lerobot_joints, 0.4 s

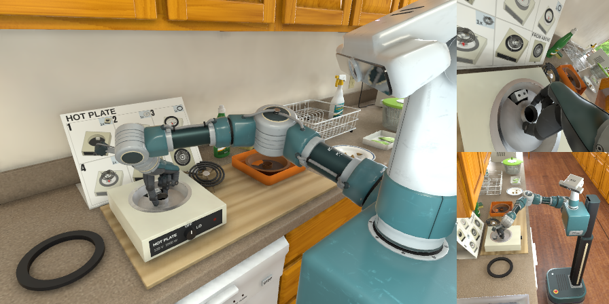R joints 104 -2 -100 66 75 -106 116, 612 67 76, -2 -1 -100, 58 -82 0, 23, tips 15 20 125, 15 71 126, 6 45 63, -10 43 56, -22 42 51. Torso joints 620. Base. Camera -20 322 493, 72 -57 -40, -62 -79 0
{"j1.pos": 104.3, "j2.pos": -1.6, "j3.pos": -100.2, "j4.pos": 65.6, "j5.pos": 75.3, "j6.pos": -105.7, "j7.pos": 116.0, "grip.pos": 24, "thumb_x.pos": 14.7, "thumb_y.pos": 20.1, "thumb_z.pos": 124.7, "index_x.pos": 14.6, "index_y.pos": 70.6, "index_z.pos": 125.9, "middle_x.pos": 6.2, "middle_y.pos": 45.3, "middle_z.pos": 62.8, "ring_x.pos": -10.0, "ring_y.pos": 43.1, "ring_z.pos": 55.8, "little_x.pos": -21.8, "little_y.pos": 41.5, "little_z.pos": 51.0, "t1.pos": 619.9, "forward.pos": 0.0, "left.pos": 0.0, "turn_left.pos": 0.0}

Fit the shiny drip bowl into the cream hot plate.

{"j1.pos": 105.8, "j2.pos": -1.4, "j3.pos": -98.9, "j4.pos": 65.3, "j5.pos": 75.7, "j6.pos": -106.4, "j7.pos": 113.5, "grip.pos": 30, "thumb_x.pos": 14.7, "thumb_y.pos": 14.3, "thumb_z.pos": 124.7, "index_x.pos": 14.5, "index_y.pos": 77.1, "index_z.pos": 125.8, "middle_x.pos": 6.2, "middle_y.pos": 44.8, "middle_z.pos": 64.8, "ring_x.pos": -10.1, "ring_y.pos": 42.2, "ring_z.pos": 57.7, "little_x.pos": -21.1, "little_y.pos": 40.7, "little_z.pos": 51.6, "t1.pos": 619.9, "forward.pos": 0.0, "left.pos": 0.1, "turn_left.pos": 0.0}
